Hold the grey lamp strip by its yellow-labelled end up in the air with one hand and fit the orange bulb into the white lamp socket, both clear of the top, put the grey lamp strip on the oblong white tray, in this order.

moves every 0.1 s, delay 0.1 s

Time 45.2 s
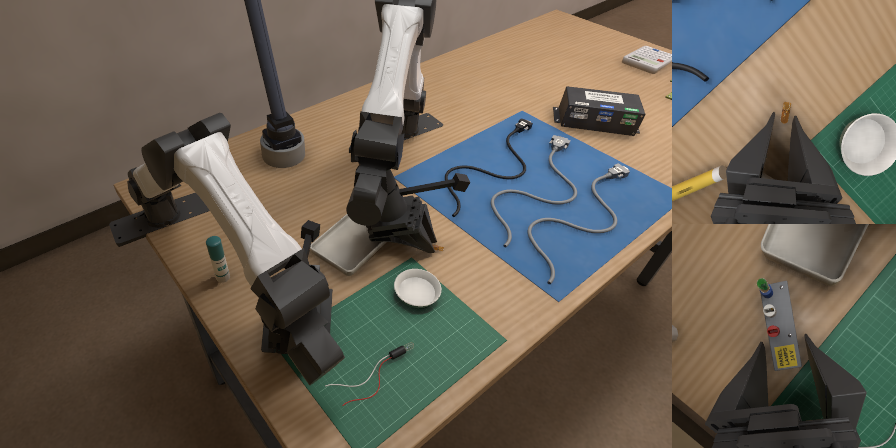C545 R484664373504585552599503487048 L542667403539591488473499404024

R499503499501500501463
L502499499499500500497
hold
hold
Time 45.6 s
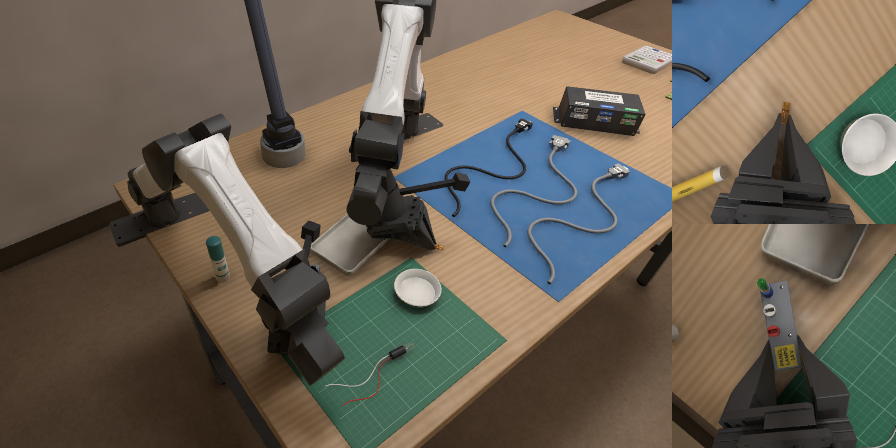C545 R484664373504585553599504487033 L542667403539591488473499404009

R500500500499500499500 L501494499
R500493500497500497500 L500486498
R500486501497501495500 L497477497498500502500
R501480501498505494500 L493469495493498507500
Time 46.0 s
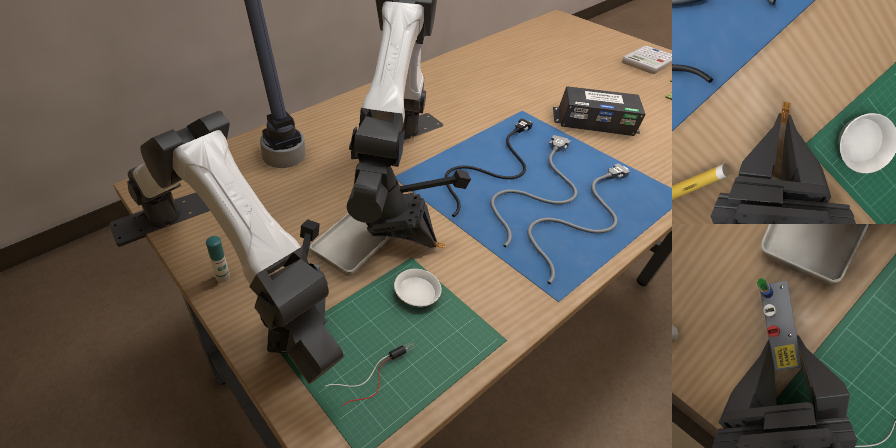C545 R484663373506586551599501486033 L542663403539591488473499404009

R502476501499509494500 L488466494489497511500
R502475501500512495500 L485467494487497514500
R503476502501514496500 L482471493487498515500
R502479502503516497500 L478473493487498517500
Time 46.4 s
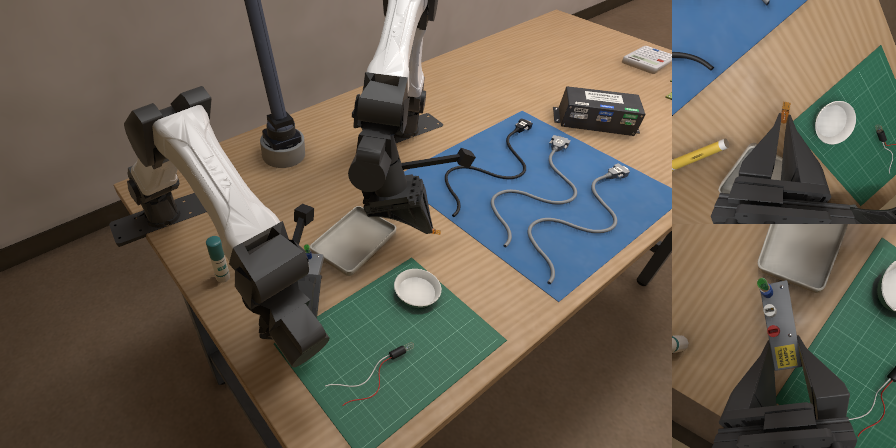C545 R485655373518586548596495473033 L536652401524594475478480404009

R503481502503516497500 L475474493488498518500
R503482502502516495500 L472473493489499518500
R504483502500516494500 L469472491490499519500
R504484502500516494500 L467470489492499520500
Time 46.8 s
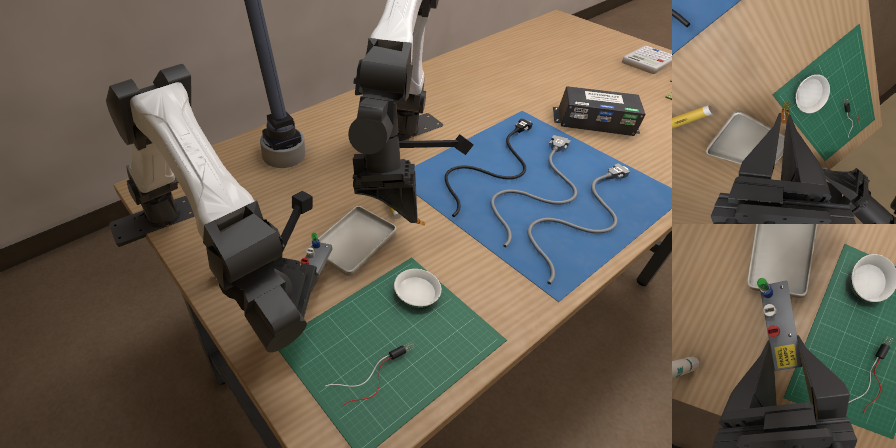C545 R486650374532583545588491454033 L527643398504593463486463408009

R504485501500516494500 L465469488494499521500
R503486501500516493500 L463468489496500521500
R502488501500516493500 L462469489498499521500
R502488502500516493500 L460471488501498521500
